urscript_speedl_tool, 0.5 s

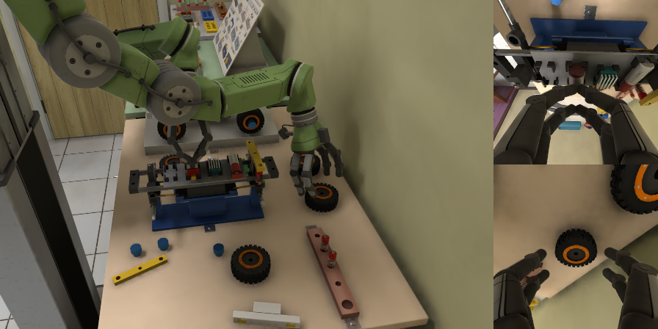R 175 608 783, 28 93 -26, 68 0 73, 88, tips 18 -52 147, 18 52 147, -18 52 147, -18 -52 146. L -119 497 720, 10 82 -56, 98 0 17, 0, tips 18 8 145, 18 -5 144, -18 -6 146, -18 7 146. Base. Camera 670, 0 58 81, 100 0 0

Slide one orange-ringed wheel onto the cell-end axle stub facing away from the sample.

speedl(in_tool([0.011, 0.001, 0.065, 0.00, 0.00, 0.00]), a=5) # right
rq_move(80) # right
set_thumb([0.000, 0.008, 0.000]) # right
set_index([0.000, -0.006, 0.000]) # right
set_middle([0.000, -0.006, 0.001]) # right
set_ring([0.000, 0.006, 0.000]) # right
speedl(in_tool([0.000, 0.000, 0.000, 0.00, 0.00, 0.00]), a=5) # left
rq_move(255) # left
set_thumb([0.000, 0.000, 0.000]) # left
set_index([0.000, 0.000, 0.000]) # left
set_middle([0.000, 0.000, 0.000]) # left
set_ring([0.000, 0.000, 0.000]) # left
set_base([0.000, 0.000, 0.000])
